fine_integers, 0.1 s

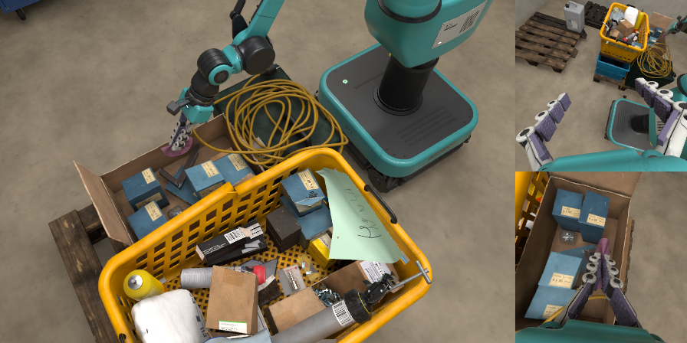R -1 -909 238, 0 -57 -82, -100 0 0, 2. L 509 84 591, 9 -75 -66, -87 -39 32, 116. Camera 646 -1021 1206, -41 23 -88, 53 85 -3
-68,-90912,23804,18728,-18741,5842,218,50855,8407,59082,20759,-11499,6375,11598

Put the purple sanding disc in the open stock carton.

-553,-90125,18778,18730,-18767,5781,558,50863,8415,59069,20752,-11499,6392,11600
